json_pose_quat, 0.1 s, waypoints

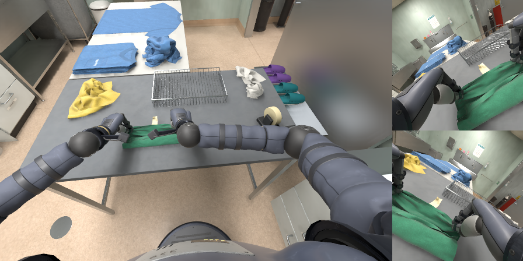R 550 41 892, 30 18 -94, 95 5 32, 0, tips 14 38 125, 21 49 125, 4 49 125, -13 47 122, -27 49 109. L 548 222 892, 30 -19 -94, -95 5 -31, 0, tips 15 -40 126, 21 -48 125, 4 -50 126, -13 -47 122, -28 -49 110. Base. Head -6 54. Camera 123 -7 1438, 58 -6 -81, -10 -99 0
{"right": {"position": [0.550, 0.041, 0.892], "rotation": [0.051, 0.667, 0.723, 0.173], "gripper": 0.000, "thumb": [0.014, 0.038, 0.125], "index": [0.021, 0.049, 0.125], "middle": [0.004, 0.049, 0.125], "ring": [-0.013, 0.047, 0.122], "little": [-0.027, 0.049, 0.109]}, "left": {"position": [0.548, 0.222, 0.892], "rotation": [0.047, -0.666, 0.724, -0.174], "gripper": 0.000, "thumb": [0.015, -0.040, 0.126], "index": [0.021, -0.048, 0.125], "middle": [0.004, -0.050, 0.126], "ring": [-0.013, -0.047, 0.122], "little": [-0.028, -0.049, 0.110]}, "base": [0.000, 0.000, 0.000], "head": [-0.102, 0.948]}

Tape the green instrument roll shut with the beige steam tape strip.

{"right": {"position": [0.545, 0.040, 0.896], "rotation": [0.065, 0.662, 0.722, 0.192], "thumb": [0.016, 0.053, 0.120], "index": [0.020, 0.042, 0.122], "middle": [0.005, 0.048, 0.124], "little": [-0.028, 0.049, 0.109]}, "left": {"position": [0.543, 0.223, 0.895], "rotation": [0.062, -0.662, 0.722, -0.193], "thumb": [0.016, -0.056, 0.121], "index": [0.020, -0.040, 0.122], "middle": [0.004, -0.045, 0.124], "ring": [-0.013, -0.048, 0.122], "little": [-0.028, -0.050, 0.110]}, "head": [-0.105, 0.947]}
